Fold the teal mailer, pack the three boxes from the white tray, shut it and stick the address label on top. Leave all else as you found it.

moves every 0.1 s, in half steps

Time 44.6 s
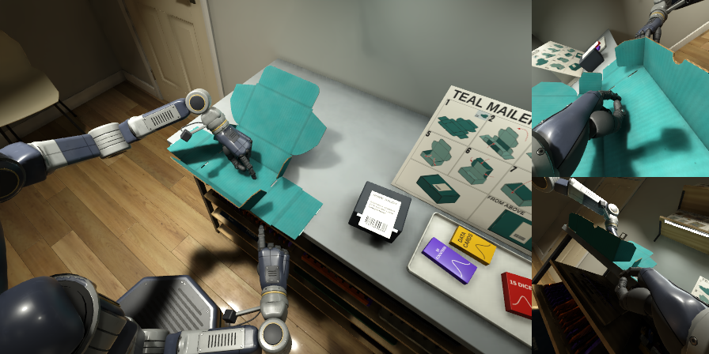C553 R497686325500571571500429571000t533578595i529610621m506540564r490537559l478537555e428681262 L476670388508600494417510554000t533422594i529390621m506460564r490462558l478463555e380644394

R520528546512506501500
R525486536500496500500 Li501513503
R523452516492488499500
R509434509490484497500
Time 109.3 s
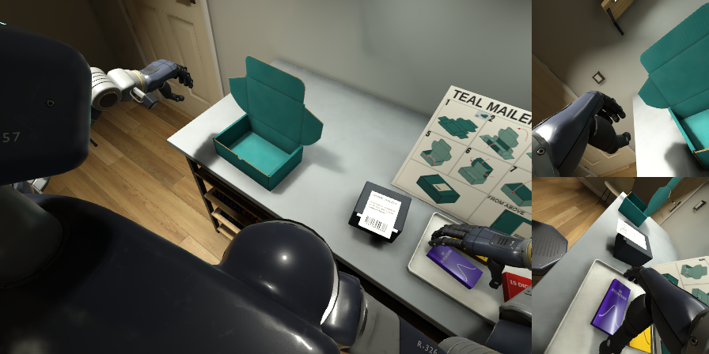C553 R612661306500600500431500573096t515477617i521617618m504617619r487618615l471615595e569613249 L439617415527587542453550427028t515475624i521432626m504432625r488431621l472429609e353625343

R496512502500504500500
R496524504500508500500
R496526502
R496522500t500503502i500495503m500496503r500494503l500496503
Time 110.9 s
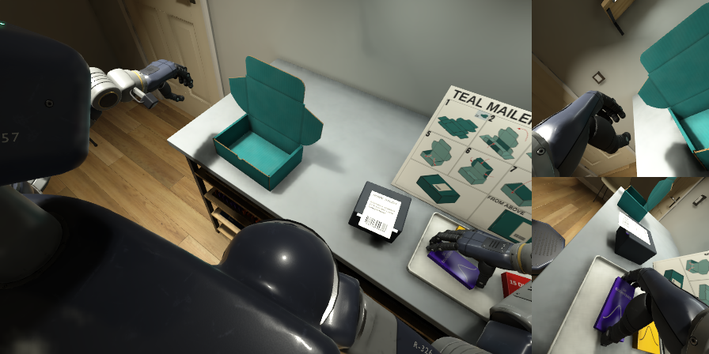C553 R611666307500600500434500575096t516486622i521607623m504606625r487606622l472602604e568616250 L439617415527587542453550427028t515475624i521432626m504432625r488431621l472429609e353625343

R498424498t499524505r501496501
R494406499e509460489
R483406507e509460489
R458420520e501476484
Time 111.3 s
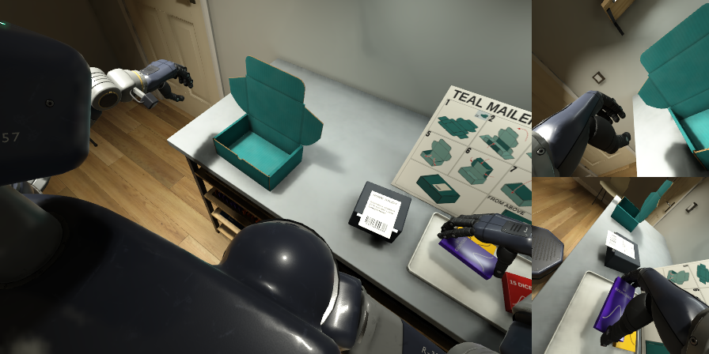C553 R609646308500600500434500575096t516486622i521607623m504606625r488606622l472602604e570609247 L439617415527587542453550427028t515475624i521432626m504432625r488431621l472429609e353625343

R426438538500498500500
R401462552500496500500
R388484558e487526491
R382492560502496500500e490524497
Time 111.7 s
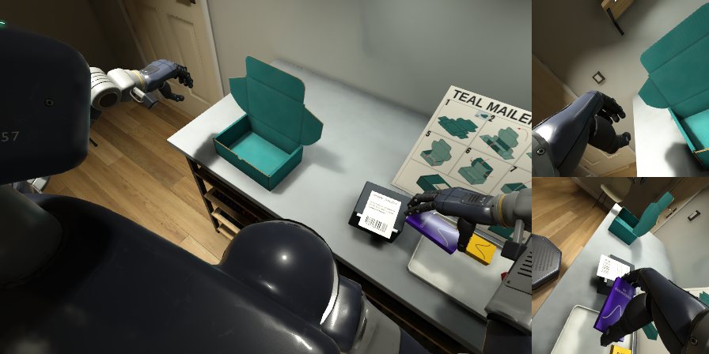C553 R591640318501600499433501574096t516486622i521607623m504607625r488606622l472602604e567611244 L439617415527587542453550427028t515475624i521432626m504432625r488431621l472429609e353625343

R382492562e495522508
R382492562500496502500e502518520
R382492562500496502500e508514529
R382494562502496502500e511510537
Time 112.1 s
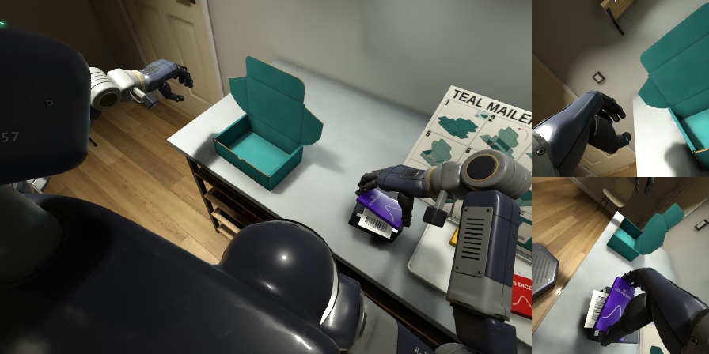C553 R562638333501600499430501572096t516486622i521607623m504607625r488606622l472602604e568615247 L439617415527587542453550427028t515475624i521432626m504432625r488431621l472429609e353625343

R382494562502496502500e516502548
R384494562502496500500e519498560
R386494562502496500500e520494572
R392498565e517494584
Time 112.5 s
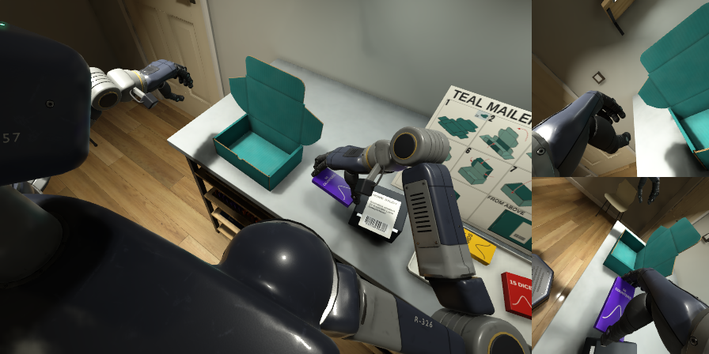C553 R540637346501600500428501570096t516486622i521607623m504607625r488606622l472602604e572614260 L439617415527587542453550427028t515475624i521432626m504432625r488431621l472429609e353625343

R400502567500498500500e514492592
R408506566500496500500e508490597
R412506567502496500500e502488597
R416508569e491492600
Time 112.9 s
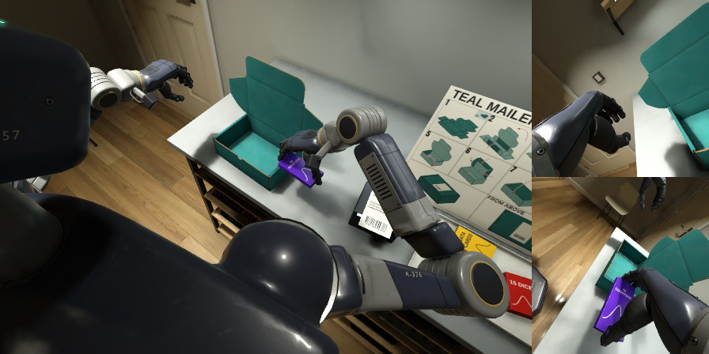C553 R519638360501600499427501568096t516486622i521607623m504607625r488606622l472602604e573612280 L439617415527587542453550427028t515475624i521432626m504432625r488431621l472429609e353625343

R417510571502498500500e483492603
R417512571502496500500e475492602
R419512571e467492600
R427510572502498500500e462492591
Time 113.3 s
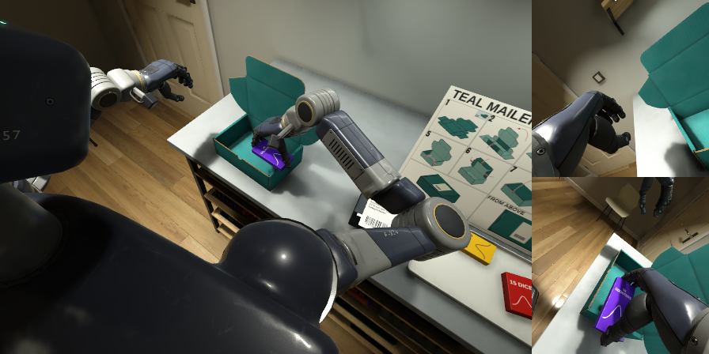C553 R499641378500600499425501566096t516486622i521607623m504607625r488606622l472602604e568610302 L439617415527587542453550427028t515475624i521432626m504432625r488431621l472429609e353625343

R437510575e456488586
R447512578i499488504m500493501
R457520573502500500500
R476546548
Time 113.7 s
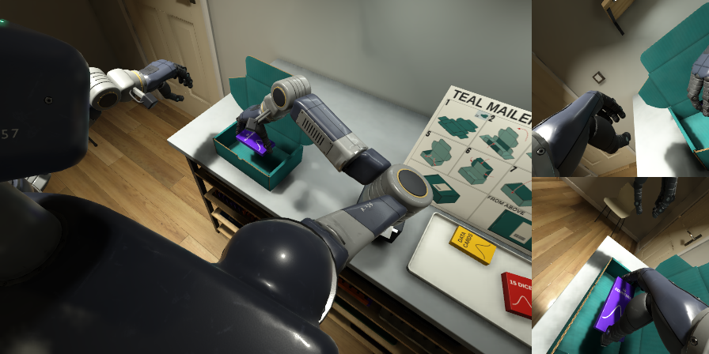C553 R488644392500600499425501566096t516486622i521608623m504607625r488606621l472602604e559608319 L439617415527587542453550427028t515475624i521432626m504432625r488431621l472429609e353625343

R492576521
R499588506e489542491
R502586500e491538489
R504566500e493530491
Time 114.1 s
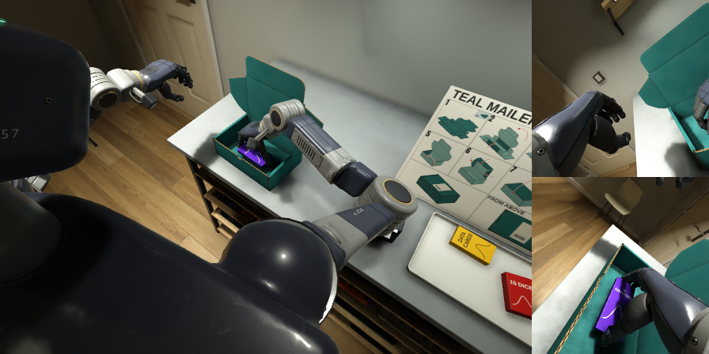C553 R487662395500600500425500566096t516486622i521608623m504606625r488606621l472602604e555616319 L439617415527587542453550427028t515475624i521432626m504432625r488431621l472429609e353625343

R502540498t499517504i500491503m500495501r500497501
R500518498t500506502i500497501m500498500r500499500
R500504498t500499500i500501500m500501500r500501500l500501499
Rt500498499i500502499m500502499r500502499l500502498
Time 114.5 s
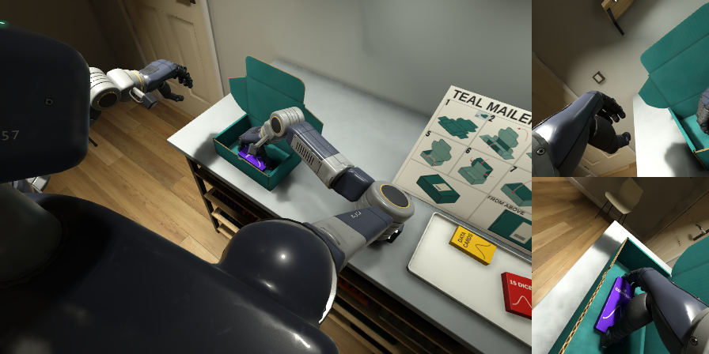C553 R487667395500600500425500566096t515483621i521609623m504608625r487607621l472602603e555619318 L439617415527587542453550427028t515475624i521432626m504432625r488431621l472429609e353625343

Rt500498498i500503498m500503498r500504498l500504498
Rt500497498i500505497m500504497r500505498l500505497
Rt500495497i500509495m500505497r500506497l500505497
Ri501509494l500504497
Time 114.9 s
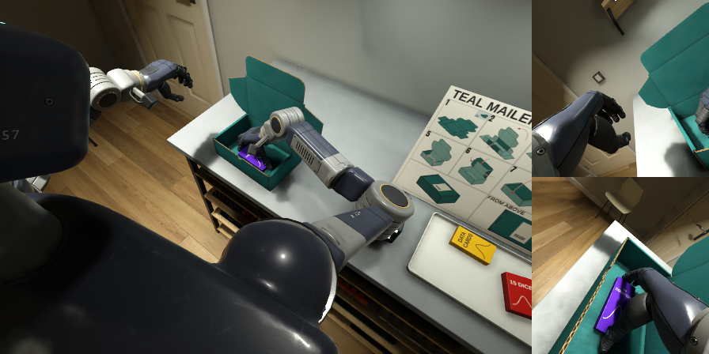C553 R487667395500600500425500566096t515479619i521613621m504612622r487613618l473606601e555619318 L439617415527587542453550427028t515475624i521432626m504432625r488431621l472429609e353625343

Rt500498499i501508495
Rt500501500i501503498
Rt500502500l499504497
hold
Ri500503498
Ri500503498
hold
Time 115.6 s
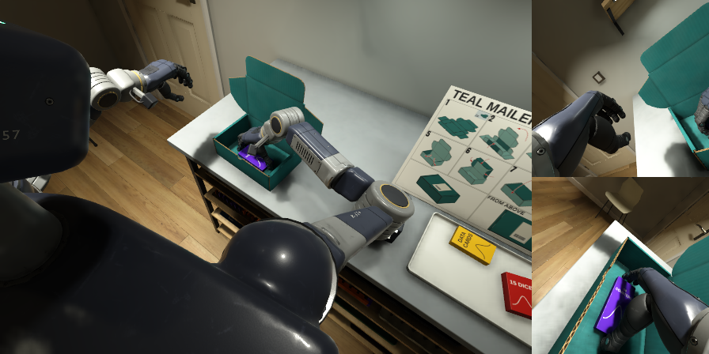C553 R487667395500600500425500566096t516480619i521612621m504614621r487614618l472610598e555619318 L439617415527587542453550427028t515475624i521432626m504432625r488431621l472429609e353625343

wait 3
R502500498
hold
hold
Ri500505497
Ri500505496
R500492498i500504497
R500458498
R500420498i500503498
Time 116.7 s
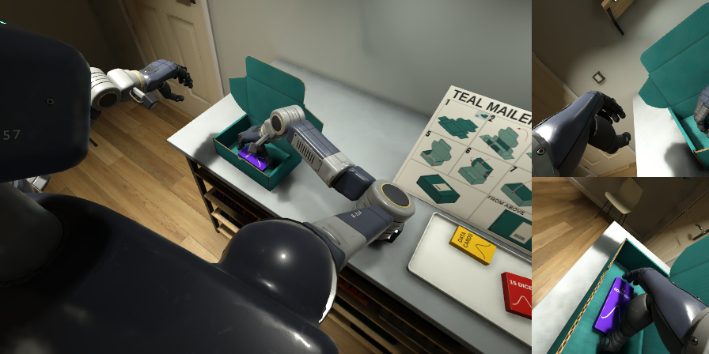C553 R487664395500600500425500566096t516480619i521613621m504614621r487614618l472610598e555618318 L439617415527587542453550427028t515475624i521432626m504432625r488431621l472429609e353625343

R500402496e509450517
R501404490t500504502i500496501m500496502r500495502l500497502e511448513
R517426467t500503501i500494502m500499500e523466488
R535452439t500510503i500493502m500498500e538486457
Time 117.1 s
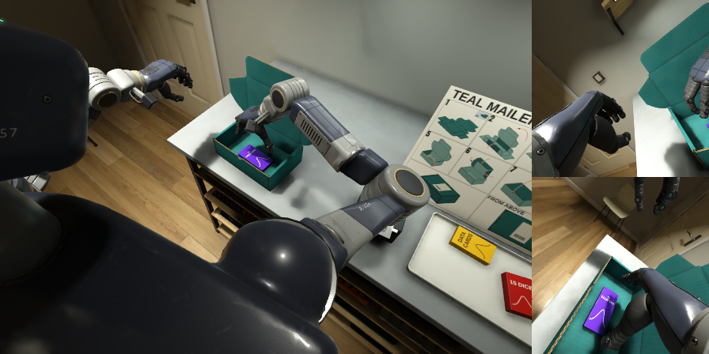C553 R489644392500600500425500566096t516483620i521606624m504611622r487611619l472606601e559608319 L439617415527587542453550427028t515475624i521432626m504432625r488431621l472429609e353625343

R555472419500500500500t499501500i500501499m500501500r500499501e549502428
R570484410502500498500t499507502i500501499m500498501e548512410
R582488411504500496500t500497500i501507497m500499502e545514396
R592488414505500494500t500500501i500504498m500499500e538512385
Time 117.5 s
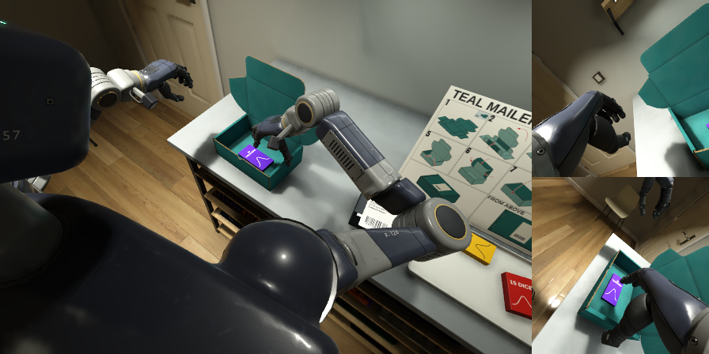C553 R503640374502600503425499566096t515488622i521601626m504611623r487610620l473605602e570610299 L439617415527587542453550427028t515475624i521432626m504432625r488431621l472429609e353625343

R596490414505498494500t500496499i501507497m500499501l499501499e527512380
R598490414505498494500t500498500e515514377
R602490419505500494500l500501499e502516382
R605492425507500495500l500501499e492514387
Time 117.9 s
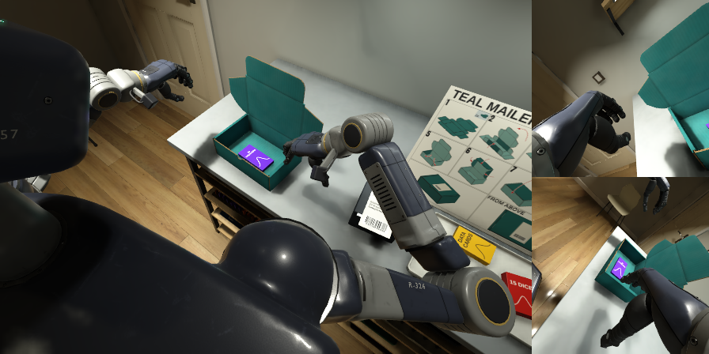C553 R522638358505600507424500566096t515484621i521604625m504610623r487610620l472603603e573613272 L439617415527587542453550427028t515475624i521432626m504432625r488431621l472429609e353625343

R610496435507500495500i500505498l500501499e485512400
R615500444505500492500e481510418
R619502450505500492500l499503498e479508438
R620504456505500494500e482506450
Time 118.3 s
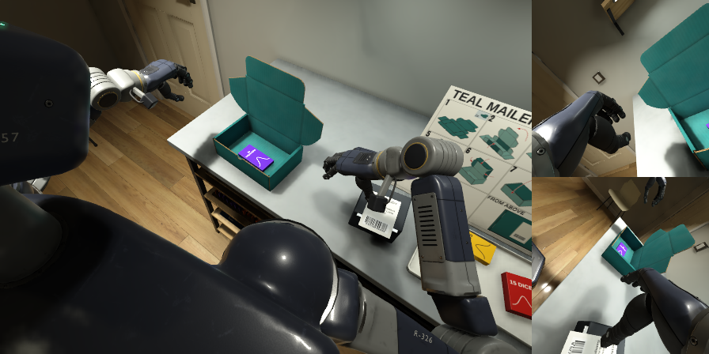C553 R550637344510599513425500566096t515484622i521605624m504610623r487610620l473601604e569616252 L439617415527587542453550427028t515475624i521432626m504432625r488431621l472429609e353625343

R622504459507500495500l499505497e487500465
R622504459507500493500e492496475
R620502458505500492500e497490484
R620502460505500492500e503486494
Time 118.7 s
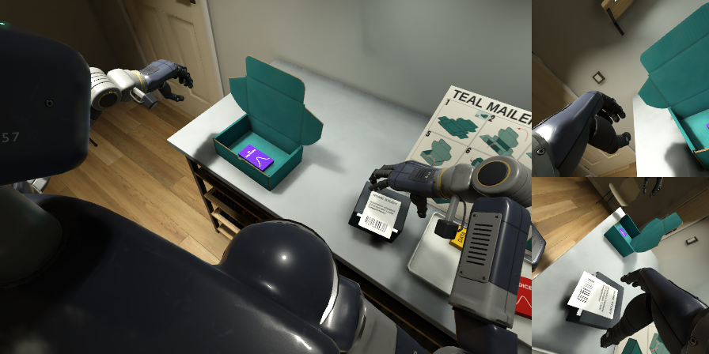C553 R577638335514597517424499565096t515484622i521606624m504610623r487610620l473603603e567616246 L439617415527587542453550427028t515475624i521432626m504432625r488431621l472429609e353625343

R620502460507500493500l499504498e506484501
R618504458507500493500e511480507
R618504458507500493500e517476516
R620502460505500492500e522470528
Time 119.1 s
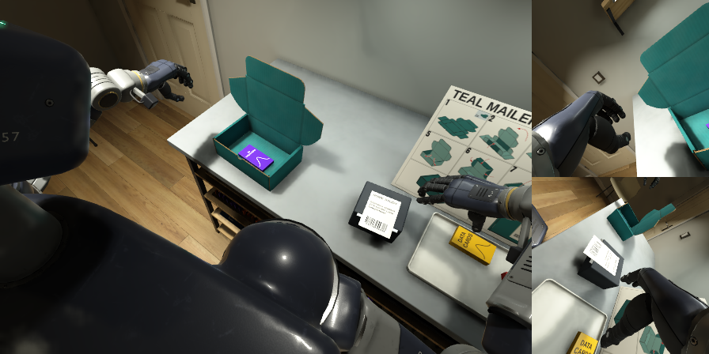C553 R604639326518596523424499565096t515484622i521606624m504610623r487610620l472607601e569612247 L439617415527587542453550427028t515475624i521432626m504432625r488431621l472429609e353625343

R618502462505500492500e525464538
R608502463505500492500e524462544
R568500476e517472536
R523498492e507486515
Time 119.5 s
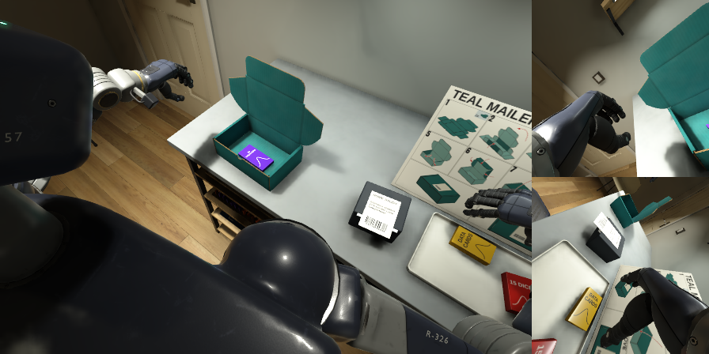C553 R626640319521594526424499565096t515484622i521606624m504610623r487610620l472607600e573605255 L440617415527587542453550427028t515475624i521432626m504432625r488431621l472429609e353625343

R500498500500500498500
hold
hold
hold
hold
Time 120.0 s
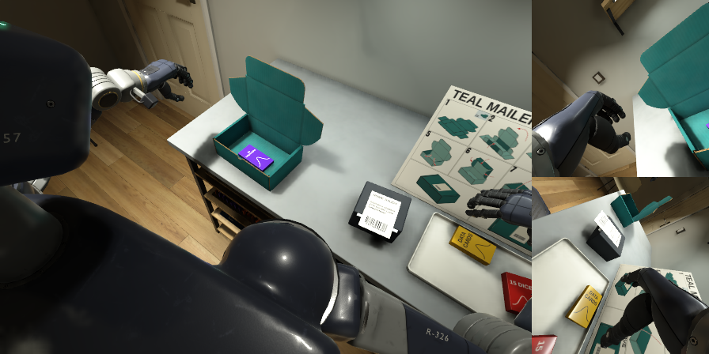C553 R627640319522594526424500565096t515484622i521606624m504610623r487610620l472607600e574604255 L439617415527587542453550427028t515475624i521432626m504432625r488431621l472429609e353625343

hold
R496498500
hold
hold
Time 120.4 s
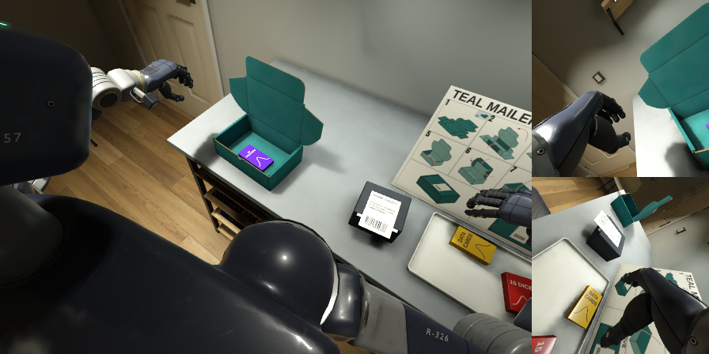C553 R626640320522594526424500565096t515484622i521606624m504610623r487610620l472607600e574604255 L439617415527587542453550427028t515475624i521432626m504432625r488431621l472429609e353625343

R498532498t500501500i500502499m500499501r500499501l500499500
R498568496
R499582494500498500500r500499500
R501578494
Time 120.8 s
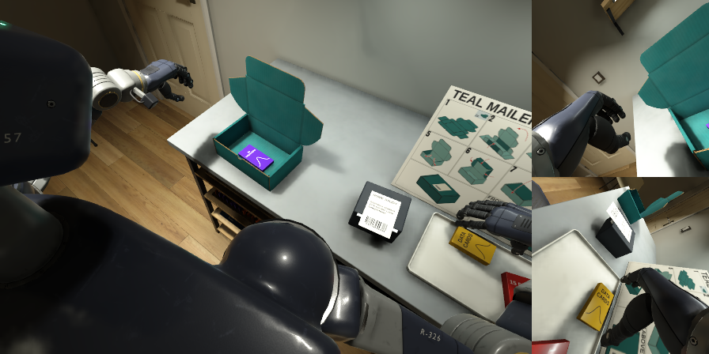C553 R627652319522594526424500565096t515485622i521604625m504609624r487609621l472606601e572610256 L439617415527587542453550427028t515475624i521432626m504432625r488431621l472429609e353625343

R498568496l500500501e495522508
R498554498t500504502i500497501m500495501r500496501l500498502
R496538498t500511503i500489501m500487501r500489501l500492505
R496524500t500511502l500491505
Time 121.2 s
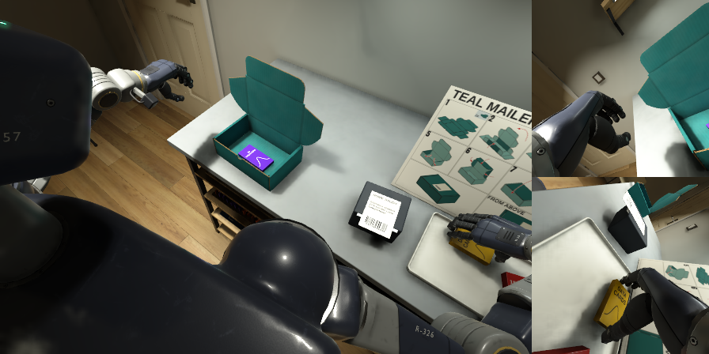C553 R627665319522594526424500564091t515492624i521596627m504600625r488601621l472601604e571615257 L439617415527587542453550427028t515475624i521432626m504432625r488431621l472429609e353625343

R498510500t500509501i500496499m500489500r500489500l500492504
Rt500501500i500507499m500495500r500494500l500497501
Rt500507502i500499500m499500500r500495500l501496502
Rt500516503i500493501m500498500
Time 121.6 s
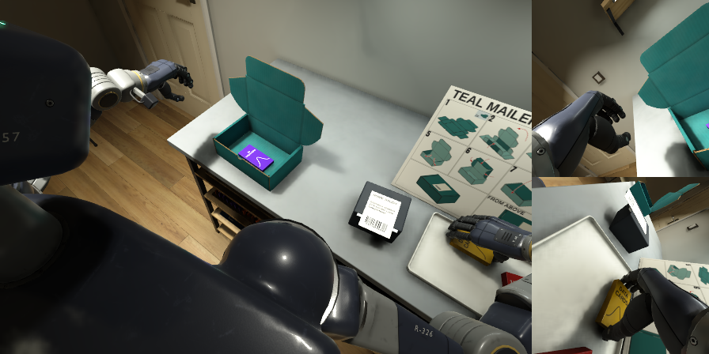C553 R627666319522594526423500564088t515494624i521597626m504596625r488593621l472595607e571615258 L439617415527587542453550427028t515475624i521432626m504432625r488431621l472429609e353625343

Rt501525502i500487501m500496500
Rt501525501i500488501m501493500
R498494498t501523501m500492500
R498462498t501521501i499486501m500491500
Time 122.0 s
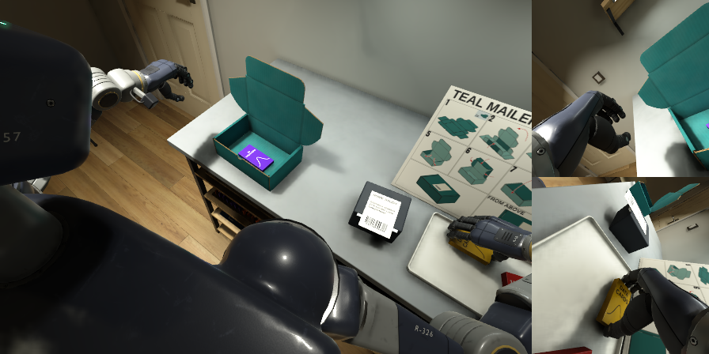C553 R627665319522594526423500564085t515497625i521597625m504597625r488592621l473593608e571615258 L440617415527587542453550427028t515475624i521432626m504432625r488431621l472429609e353625343

R498424500
R494408499
R486410501e507464485
R461420511e498480472
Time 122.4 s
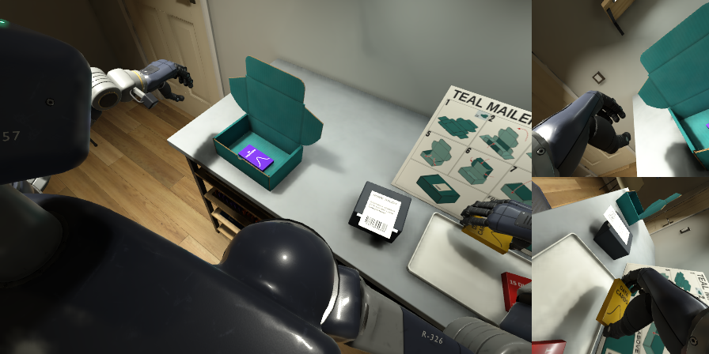C553 R626648319522594526424500564085t515497625i521597625m504597625r488592621l473593608e572609255 L439617415527587542453550427028t515475624i521432626m504432625r488431621l472429609e353625343

R432436520e489502463
R405460528e479524460
R387482534e473534462
R378492537e473536467
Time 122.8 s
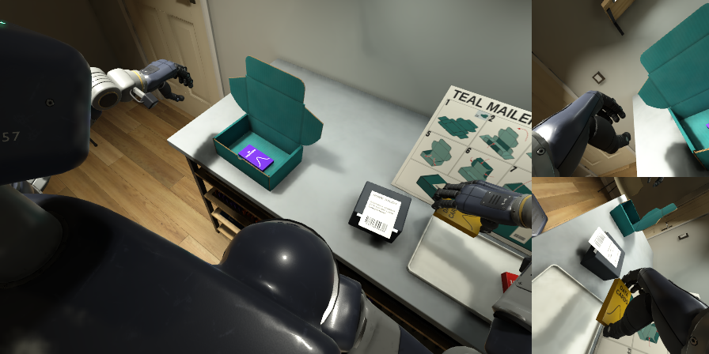C553 R603639326523594526424501565085t515497625i521597625m504597625r488592621l473593608e568613246 L439617415527587542453550427028t515475624i521432626m504432625r488431621l472429609e353625343

R378494537e476534478
R378494537e481530486
R378496537e486524495
R378494537e492518501
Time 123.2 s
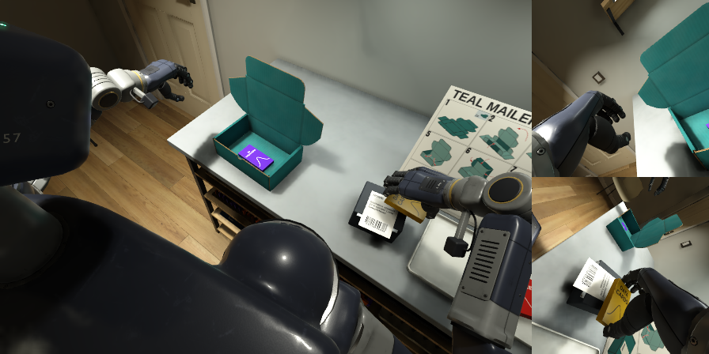C553 R577638335523594526424501565085t515497625i521597625m504597625r488592621l473593608e564619242 L439617415527587542453550427028t515475624i521432626m504432625r488431621l472429609e353625343

R380494538e497514510
R380494538e504510518
R380494538500502502500e511504529
R380494540e518500542
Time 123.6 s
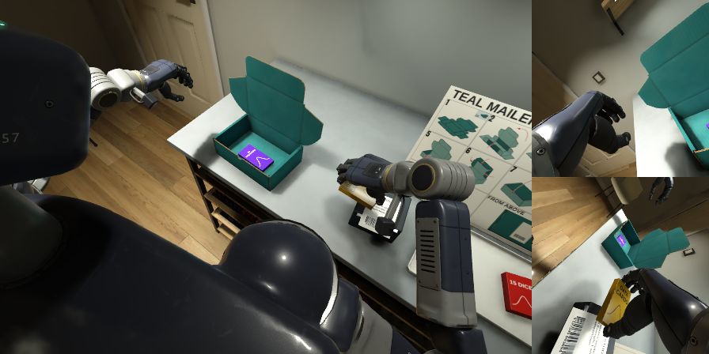C553 R551637343522594525424501565085t515497625i521597625m504597625r488592621l473593608e564621246 L439617415527587542453550427028t515475624i521432626m504432625r488431621l472429609e353625343

R382496542502500500500t499521501m501491500e523496556
R389500546e526492573
R397502553e526488589
R407504558e521488602
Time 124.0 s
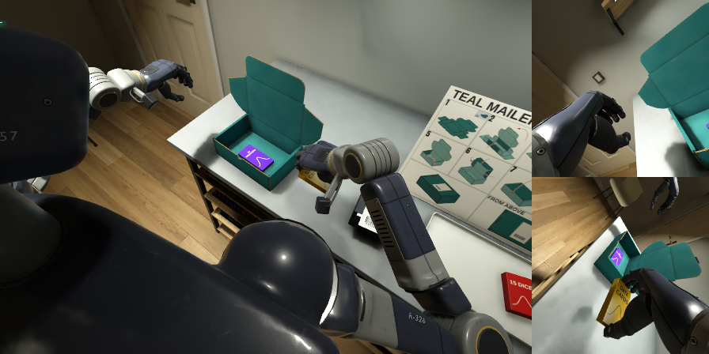C553 R527638355523594526424501565085t514497624i521596625m504597625r488592621l473593608e570619261 L439617415527587542453550427028t515475624i521432626m504432625r488431621l472429609e353625343

R415506559e513490608
R420508563e504490611
R424508566
R424508566
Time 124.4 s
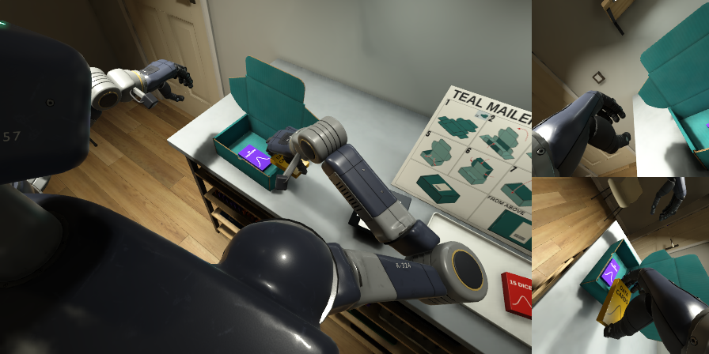C553 R510640369523594526424500565085t514497624i521596625m504597625r488592621l473593608e571616286 L439617415527587542453550427028t515475624i521432626m504432625r488431621l472429609e353625343

R424508568t501521501
R428510570
R434510570e462488591
R446508571
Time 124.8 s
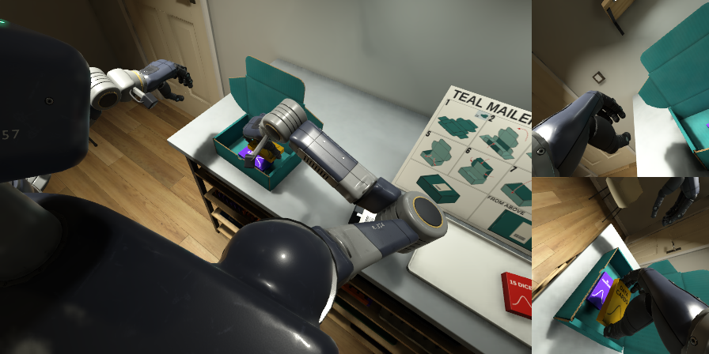C553 R494642385523594526424500565085t514497624i521596625m504597625r488592621l473593608e564614308 L439617415527587542453550427028t515475624i521432626m504432625r488431621l472429609e353625343

R456510568
R469530555
R483554539
R494572518
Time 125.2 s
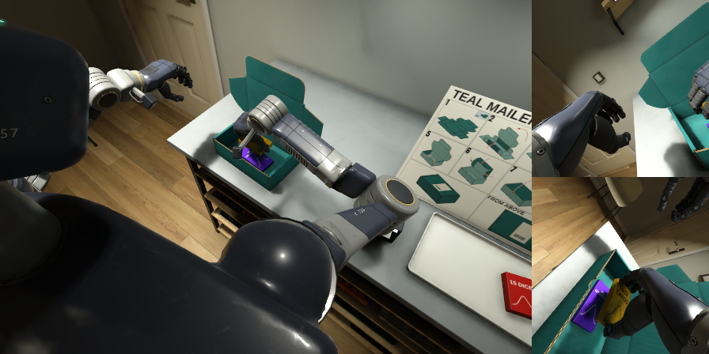C553 R487651396523594526424500565085t514497624i521596625m504597625r488592621l473593608e556616318 L439617415527587542453550427028t515475624i521432626m504432625r488431621l472429609e353625343

R502576504e491536485
R504558498e497526486
R504538498500502500500t501515501i500490501m500493500e497520490
R502518498t500505501i500497501m500498500e498510496
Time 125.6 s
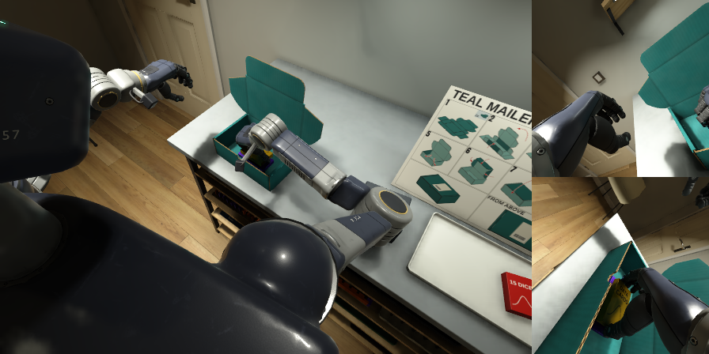C553 R488662396523594526424500566085t515497624i521596625m504597625r488592621l473593608e555622316 L439617415527587542453550427028t515475624i521432626m504432625r488431621l472429609e353625343

Rt500499500i500501500m500501500r500501500l500501500
Rt500498500i500502500m500502500r500503500l500502499
Rt500498500i500503500m500504500r500504500l500503499
Rt500497500i500504500m500505500r500505500l500505498
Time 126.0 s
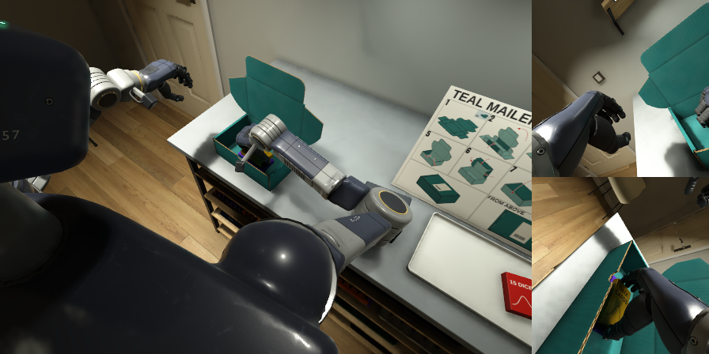C553 R488662396523594526425500566092t515493624i521600625m504600625r488595621l473594607e555622316 L439617415527587542453550427028t515475624i521432626m504432625r488431621l472429609e353625343

Rt500496499i500505499m500505500r500510500l499509496
Rr500508500
Ri500502500
Rl500502499
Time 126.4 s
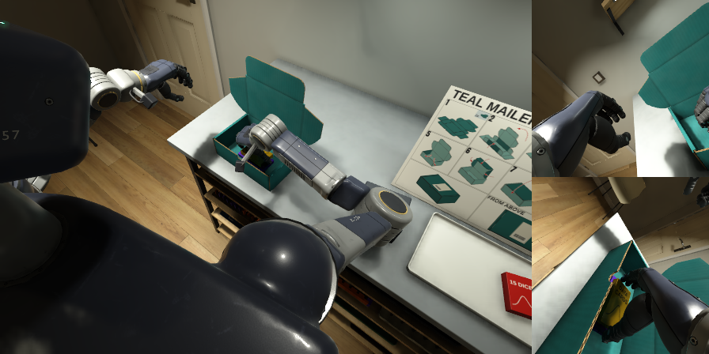C553 R488662396523594526425500566096t515490623i521605624m504604625r487604621l472602604e555622316 L439617415527587542453550427028t515475624i521432626m504432625r488431621l472429609e353625343

Rr500501500
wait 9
R502500496
hold
hold
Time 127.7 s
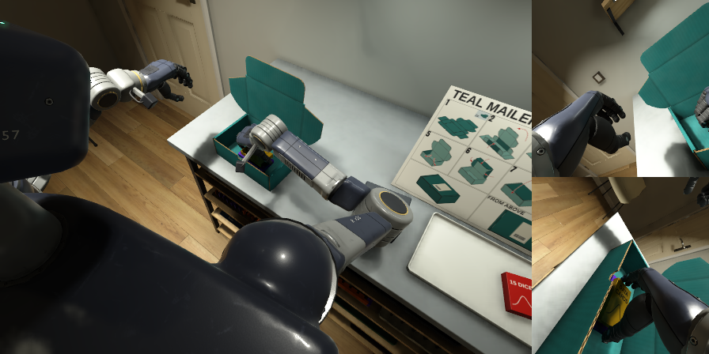C553 R488663396523594526425500566096t515490623i521604625m504604625r487605621l472603603e555622315 L439617415527587542453550427028t515475624i521432626m504432625r488431621l472429609e353625343

hold
R498456498
R500414496t500498500i500501499m500502500r500502500l500501499
R505404486t500496499i500504498m500505499r500504499l500504498
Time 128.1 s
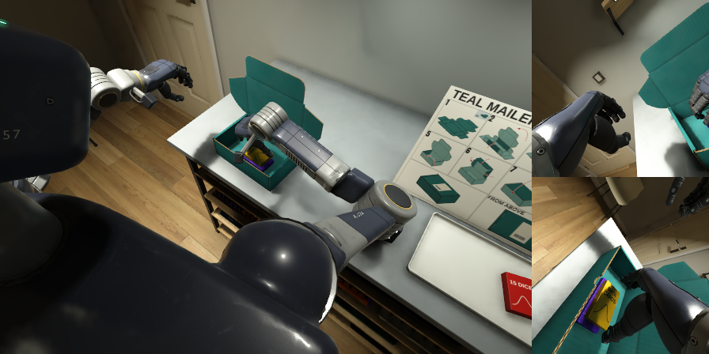C553 R488651395523594526425500566096t515488623i521603625m504605625r487606621l472602603e556618317 L439617415527587542453550427028t515475624i521432626m504432625r488431621l472429609e353625343

R514416473m500504499e522460498
R533444445e537476465
R551474418500502500500e546500432
R570488408500510504500e549516404
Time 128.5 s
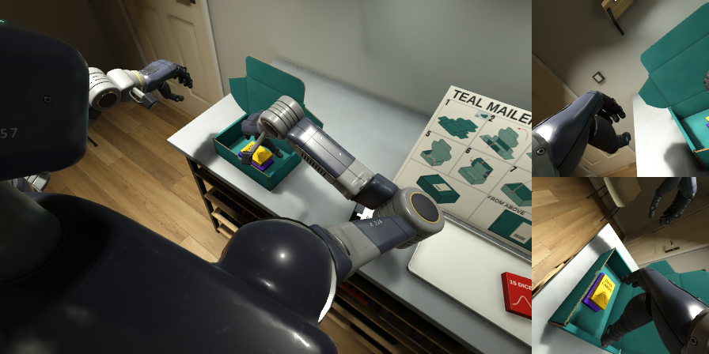C553 R497641382523594526426500567096t515486622i521604625m504608624r487609620l472605602e563614310 L439617415527587542453550427028t515475624i521432626m504432625r488431621l472429609e353625343

R586490407497520506500e544520387
R594490410497526508500e535518375
R596490412497526508500
R598490414495526508500
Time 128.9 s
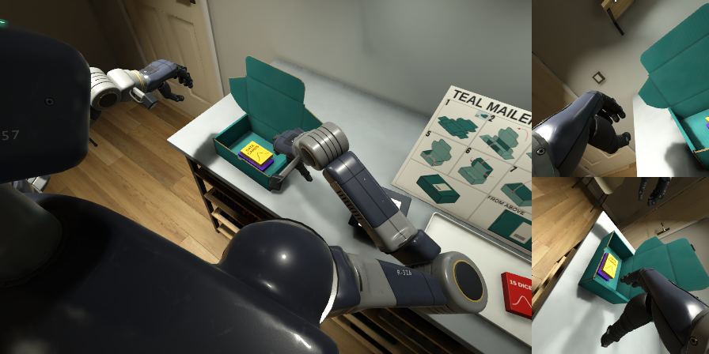C553 R517638363521595521439496579096t515486622i521604625m504608624r487609620l472605602e571618282 L439617415527587542453550427028t515475624i521432626m504432625r488431621l472429609e353625343

R600490416495528508500
R603492421497528508500e480516368
R605496423497528508500e467512375
R611498429497528508500e457512392
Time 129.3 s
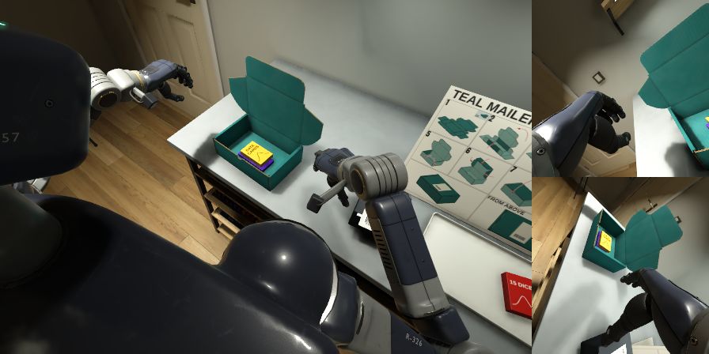C553 R540637345519597515457494590096t515486622i521604625m504608624r487609620l472605602e566622253 L439617415527587542453550427028t515475624i521432626m504432625r488431621l472429609e353625343

R614500434497526508500e453518416
R616502436497526508500e448544453
R614502438497528508500e446568493
R614502438495528508500e456568520
